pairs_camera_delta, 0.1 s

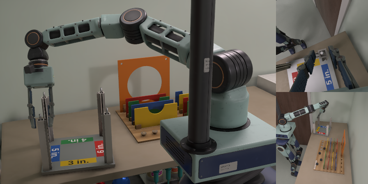R -324 99 1237, 9 99 -13, -99 7 -14, 42. Base. Camera 696, -2 -94 -33

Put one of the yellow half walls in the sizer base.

position x=-2 y=-17 z=+2 rotation rx=+0.1 ry=+0.0 rz=+0.0 | base forward=+0 left=+0 turn_left=+0.0
